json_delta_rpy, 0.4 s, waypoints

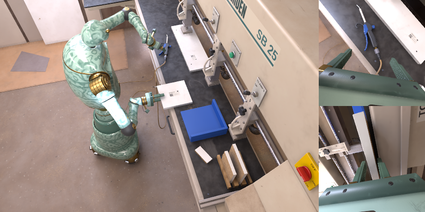R 435 -159 912, 100 1 -1, -1 0 -100, 32. L 496 220 1035, 43 37 -82, 64 -77 0, 110. Base. Camera 212 -1251 2379, 10 57 -82, 97 -23 -4

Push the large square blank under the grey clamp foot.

{"right": {"position": {"x": -41.9, "y": 0.3, "z": 3.0}, "rotation": {"roll": -16.7, "pitch": 2.5, "yaw": 1.7}, "grip": 0.41}, "left": {"position": {"x": -0.1, "y": 0.0, "z": 0.3}}, "base": {"forward": -0.1, "left": 0.1, "turn_left": 0.0}}
